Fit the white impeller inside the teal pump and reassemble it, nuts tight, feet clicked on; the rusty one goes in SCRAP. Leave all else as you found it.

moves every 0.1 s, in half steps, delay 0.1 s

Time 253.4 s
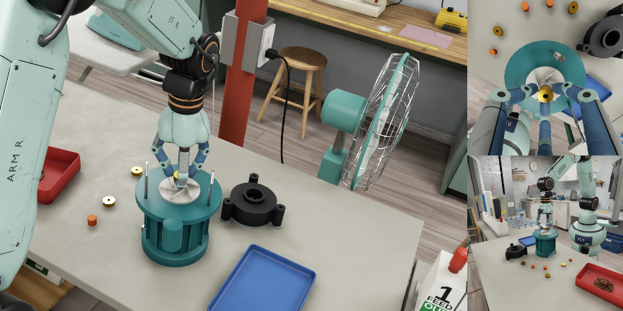C535 R492638422500600500596500472028t500478646i519511647m481511646e458527358

R500500500500382500500i501501500
R501500498500382500500
R500500500500380500500
R500500500499382497500
R500500500499382497500
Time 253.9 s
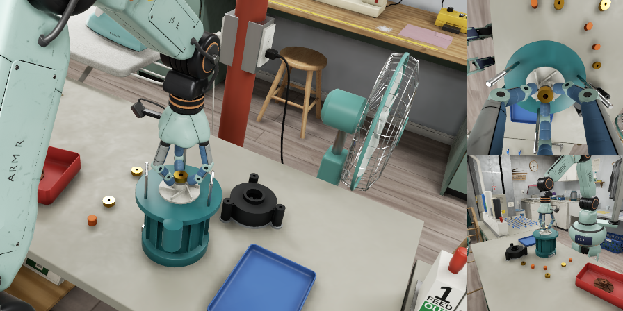C535 R492638422500600500568500574030t500477646i520512647m480511646e459527358

R500500500500380500500
R500498500500382500500
R500500500498382499500
R500500500498382499500
R500500500500380500500
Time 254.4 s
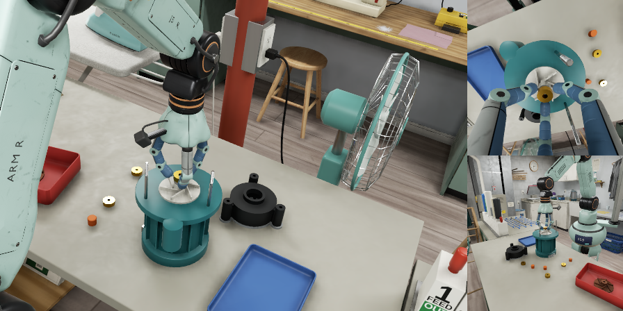C535 R492638422500600500465500594030t500477646i520512647m480511646e459527358

R500500500501380498500
R500500500501380498500
R500500500500382500500
R500500500498382499500
R500500500499380497500
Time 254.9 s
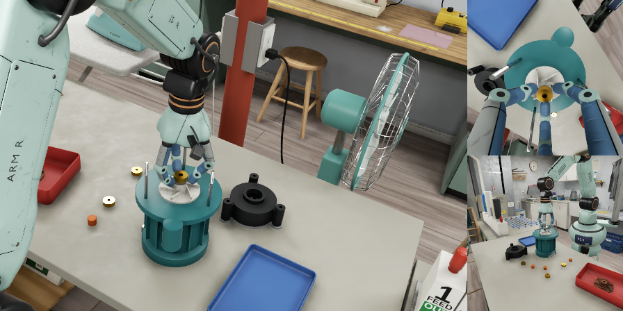C535 R492638422500600500402500521030t500477646i520512647m480511646e459527358

R500500500501382498500
R500498500500390500500
R500498500500432500500
R500500500500474500500
hold
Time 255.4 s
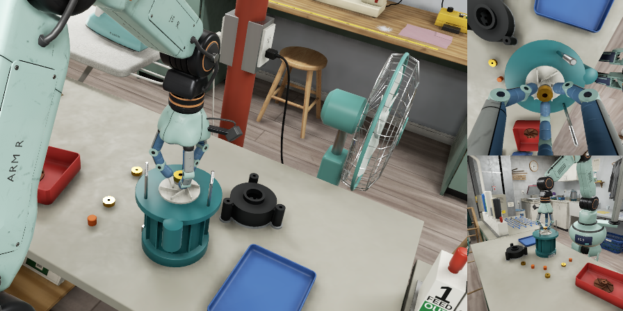C535 R492638422500600500435500424030t500477646i520512647m480511646e458527358

hold
R500500500500504500500t500505500i496497500m504498500
R500500500500506500500
R500500500500508500500t500505500i496497500m504498500
R500500500500518500500t500499500i499500500m504498500
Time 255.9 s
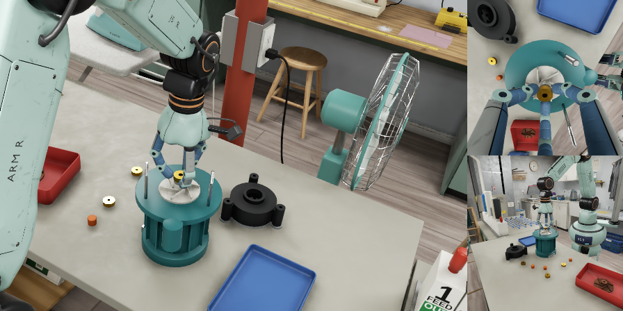C535 R492638422500600500435500424024t500480647i518510647m483510646e458527358

R500500500500558500500t500503499i496498498m502498499
R500502500500598500500t500507497i491495496m507495496
R500502500502616501500t500511495i488493494m510492494
R500500500502618501500t500512495i487493494m512490493
R500500500499618502500
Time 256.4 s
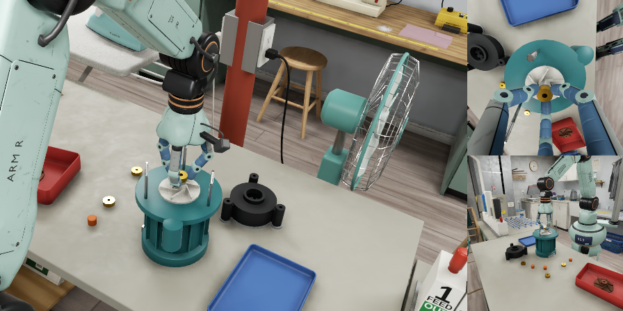C535 R492638423500600500402500478021t500481647i516509646m485510646e458527357

R500500500499620502500i489493494
R500500500500622500500
R501500498502622501500i489492494m511490493
R501500498501618503500
R501500498499618502500
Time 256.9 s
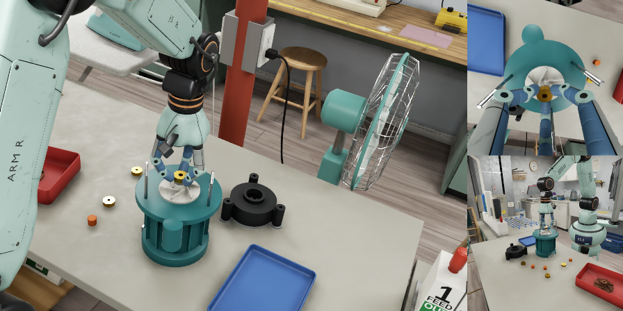C535 R492638423500600500437500578020t500481646i515509646m485510646e458527357

R500500500499620502500
R501500498500620500500
R501500498502620501500
R499500497502620501500
R499500497499620502500
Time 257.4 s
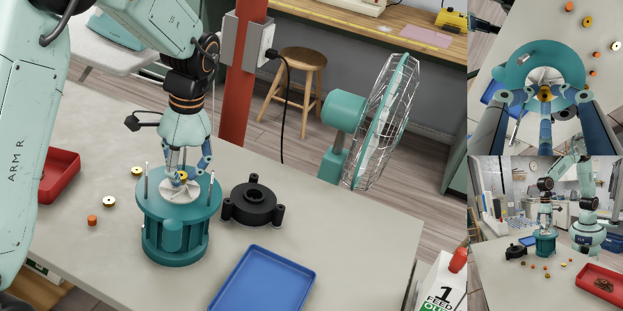C535 R492638423500600500532500595020t500482646i515509646m485510646e459527358

R498500499499620502500
R498500499500620500500i489491494m511488493
R498500499502620501500
R498500499502620501500
R498500499500620500500
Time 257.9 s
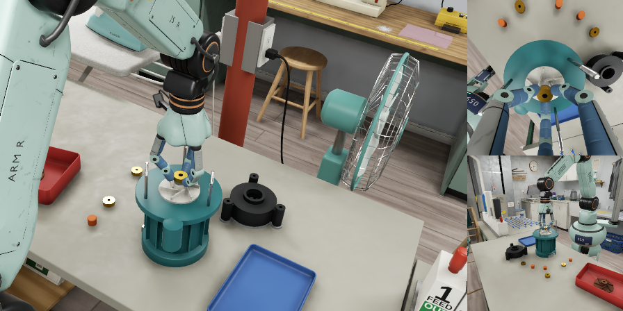C535 R492638423500600500600500501020t500482646i515509646m485510646e459527358

R498500499499620502500
R498500499501620503500
R497500501502620501500
R497500501500620500500
R499500502500620500500
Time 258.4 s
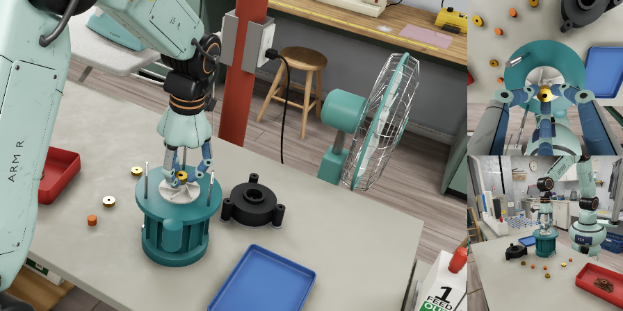C535 R492638422500600500545500411020t500481647i515509646m485510646e459527357

R499500502500612500500
R499500502500572500500i490492494m510488493
hold
hold
R500500500500500500500
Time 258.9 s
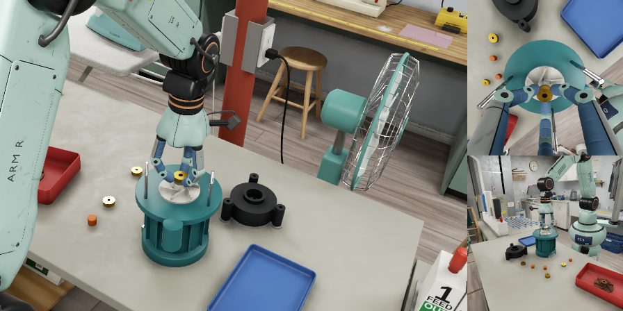C535 R492638422500600500471500404020t500481647i515509646m485510646e458527358

hold
R499500502500498500500t500509496i493494496m508492495
R499500502500486500500t500503499i498498499m503497499
R499500502500468500500t500499500i501500500m499501500
R500500500500432500500t500497500i503501500m497502500
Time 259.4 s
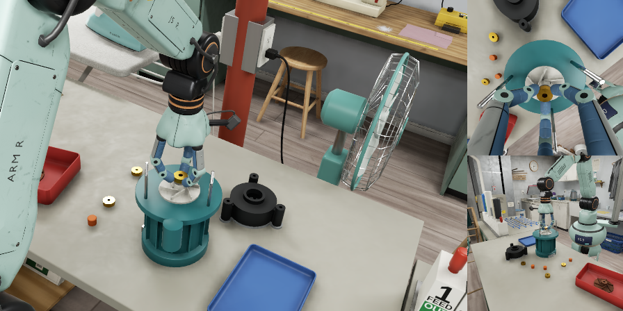C535 R492638422500600500473500404020t500481647i516509646m485509646e458527358

R500500500500400500500t500497500i503501500
R500500500500384500500
R500500500500382500500t500499500
R500500500501380498500i501500500m499500500
R500500500501382498500m498500500
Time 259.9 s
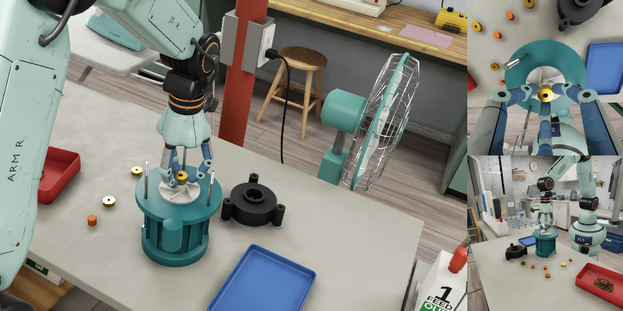C535 R492638422500600500559500419028t500477647i519511647m482511646e459527358

R500500500498382499500
R500500500498380499500
R500500500500380500500
R500500500500382500500
R500500500501382498500
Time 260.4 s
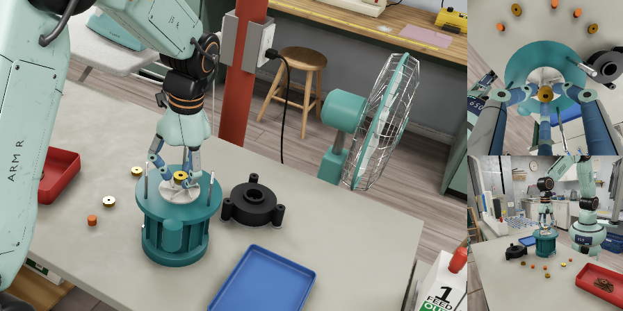C535 R492638422500600500599500517029t500477647i520511647m480511646e458527358

R500500500501382498500
R500500500498380499500
R502500501498382499500
R500500500500382500500
R500500500501380498500
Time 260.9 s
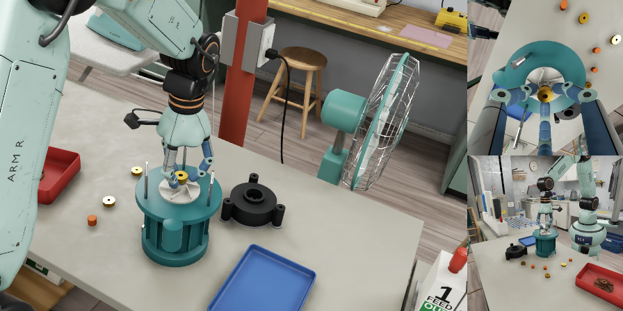C535 R492638423500600500530500595029t500477647i520511647m480511646e459527358

R500500500501382498500
R500500500498380499500
R500500500498382499500
R500500500501382498500
R500500500501382498500
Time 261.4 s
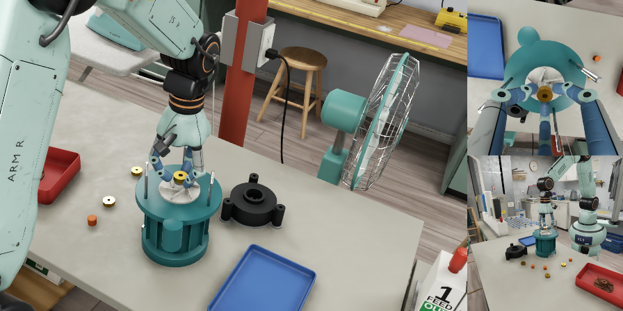C535 R492638422500600500427500569029t500477647i520511647m480511646e459527358

R500500500498382499500
R500500500498382499500
R500500500501382498500
R500500500501382498500
R500500500500390500500
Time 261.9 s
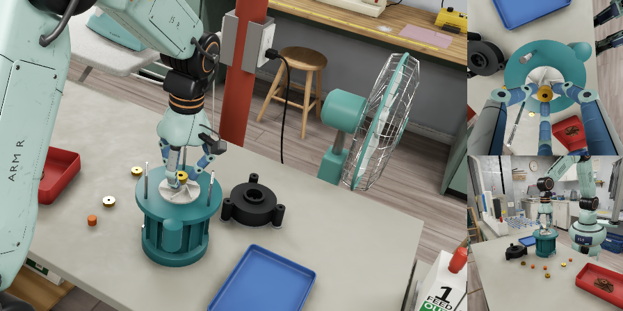C535 R492638423500600500406500466029t500477647i520511647m480511646e458527358

R500500500500432500500
hold
R500500500500496500500
hold
hold
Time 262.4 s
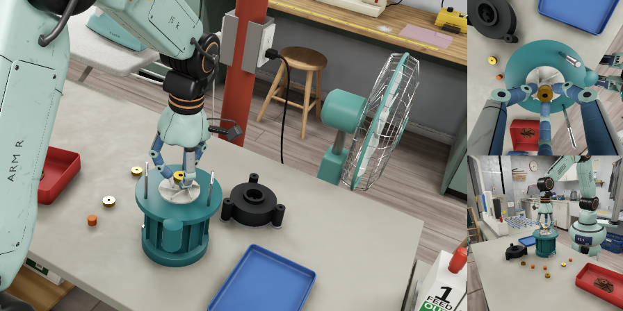C535 R492638423500600500436500423029t500477647i520511647m480511646e459527358

R500500500500504500500t500506500i496498500m504498500
R500500500500506500500
R500500500500508500500t500506499i496498500
R499500497500518500500t500500499i500500499m504498500
R499500497500558500500t500504498i496498498m502499499
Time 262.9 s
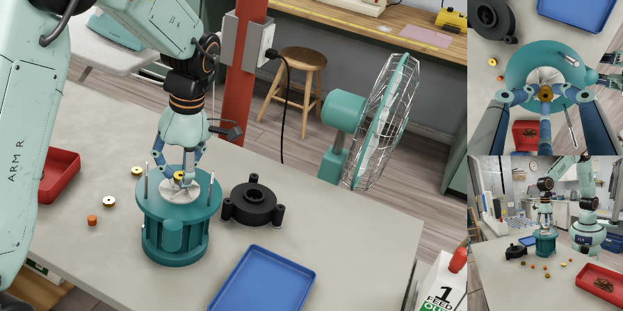C535 R492638423500600500434500425023t500481647i518510647m483510646e459527358

R500500500500598500500t500509497i491495496m507496497
R500500500499616502500t500513495i487493494m510493494
R500500500499620502500t500513495i487492494m512490493
R500500500500620500500t500513494
R500500500500620500500
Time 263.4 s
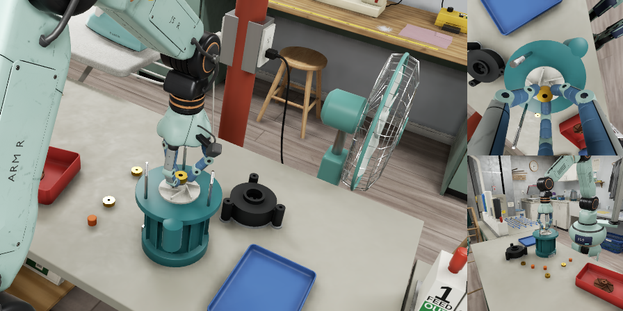C535 R492638422500600500400500499020t500482647i515510646m485511646e459527358

R500500500502620501500
R500500500502620501500
R500500500501620503500
R500500500499618502500m511489493
R500500500499618502500
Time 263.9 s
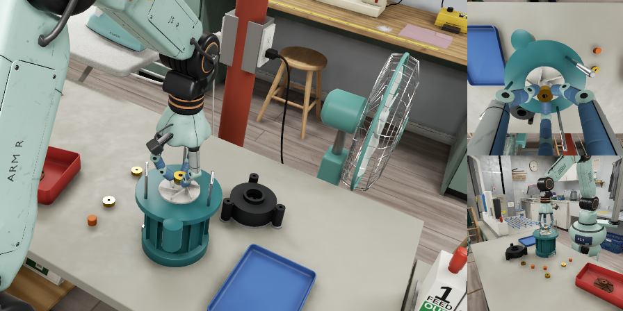C535 R492638422500600500456500590020t500482647i515510646m485511646e459527358

R500500500500620500500
R500500500500620500500
R500500500502620501500
R500500500502620501500
R500500500502620501500m511488493
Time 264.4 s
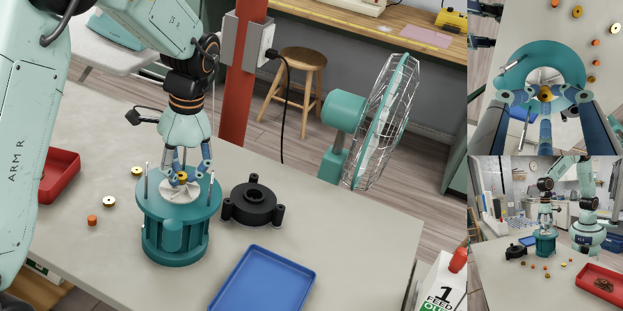C535 R492638423500600500552500585020t500482647i515510646m485510646e459527358

R500500500500620500500
R498500499499620502500
R498500499501620503500
R500500500502620501500
R498500499500620500500
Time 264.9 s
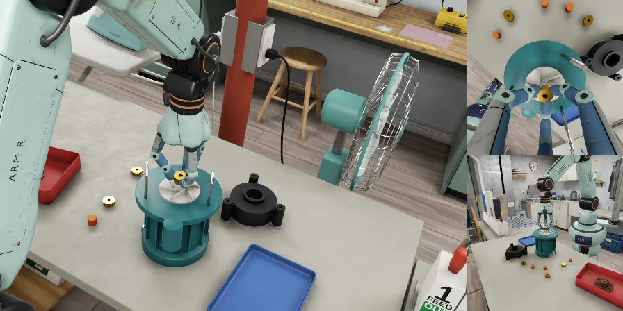C535 R492638423500600500598500480020t500482647i515510646m485510646e459527358

R498500499500620500500
R498500499500620500500
R498500499499620502500
R500500500501620503500
R500500500502610501500
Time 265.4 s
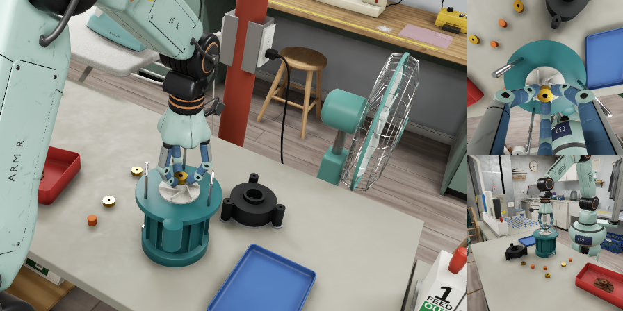C535 R492638422500600500535500406020t500482647i515510646m485510646e459528358

R498500499500570500500t500512495i489491494m510487493
R498500499500526500500
hold
R499500502t500511495i491493495m508489494
R499500502500498500500t500507497i495496498m505494497
